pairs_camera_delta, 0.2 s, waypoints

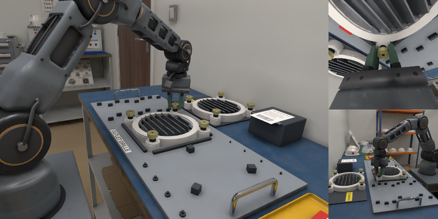R 39 -19 815, -3 93 36, -99 -7 9, 26. Base. Camera 1129, 3 -94 -35

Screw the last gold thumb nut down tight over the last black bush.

position x=+0 y=+1 z=+0 rotation rx=-0.9 ry=+20.3 rz=+7.8 grip=+15 | base forward=+0 left=+0 turn_left=+0.0
